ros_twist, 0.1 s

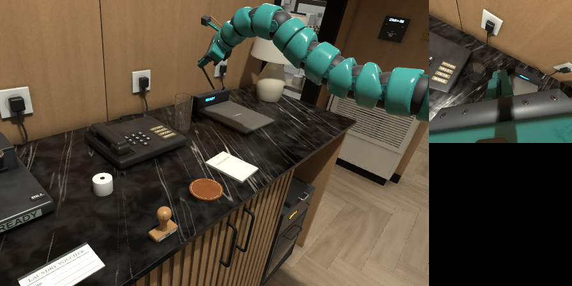R 950 -232 256, 70 -3 -71, 44 -77 47, 6. Camera 249 508 506, 55 -68 -48, -73 -67 12

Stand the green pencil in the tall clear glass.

twist: {linear: {x: 0.041, y: 0.070, z: 0.067}, angular: {x: 0.64, y: -0.10, z: -0.24}}
gripper: {position: 0.000}
